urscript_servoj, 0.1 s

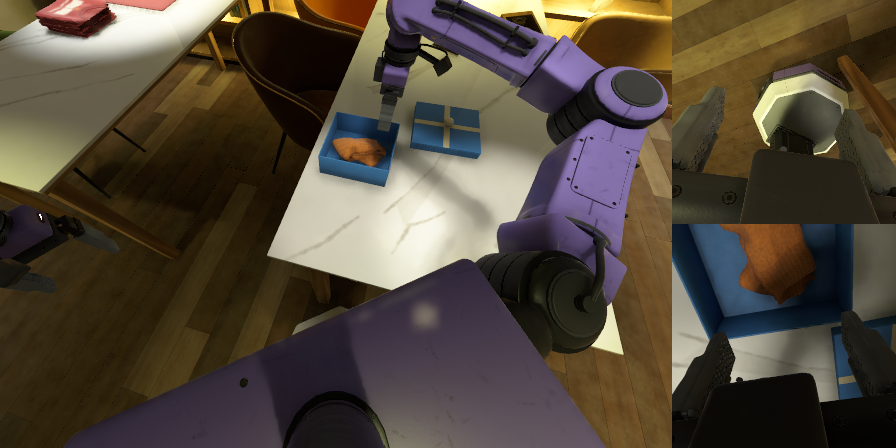R joints 109 60 79 90 -41 -117 16, 537 -345 910, 0 1 -100, 79 -62 -1, 91. L joints 148 80 44 123 -37 -118 98, 399 339 912, 0 0 -100, 33 -94 0, 94. Torso joints 618. Base. Head -23 63. Camera 108 -24 1314, 42 -18 -89, -39 -92 0
servoj([1.9041, 1.0508, 1.3703, 1.5665, -0.7175, -2.0392, 0.2875]) # right
rq_move(9) # right
servoj([2.5884, 1.4006, 0.7734, 2.1438, -0.6401, -2.0525, 1.7185]) # left
rq_move(0) # left
set_torso([0.618])
set_base([0.000, 0.000, 0.0000])
set_head([-0.4004, 1.1000])

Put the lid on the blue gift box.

servoj([1.8749, 1.1358, 1.3913, 1.4880, -0.7480, -2.0669, 0.1388]) # right
rq_move(17) # right
servoj([2.5887, 1.3998, 0.7737, 2.1430, -0.6389, -2.0531, 1.7186]) # left
set_base([0.000, 0.000, 0.0004])
